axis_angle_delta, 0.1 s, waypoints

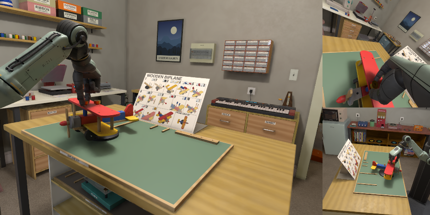R 333 -306 172, 1 0 -100, 89 -45 0, 14, tips 20 32 148, 21 78 150, 8 54 84, -14 50 74. Base. Camera -495 -254 332, 89 -40 -22, -40 -91 5

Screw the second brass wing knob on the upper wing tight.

position: 0.0 0.0 0.0; rotation: -0.14 0.22 -0.97 0.5; gripper: 1.7; thumb: -0.3 -0.2 0.0; index: 0.4 0.2 0.0; middle: 0.0 0.0 0.0; ring: 0.0 0.0 -0.1
base: 0.1 0.0 0.0
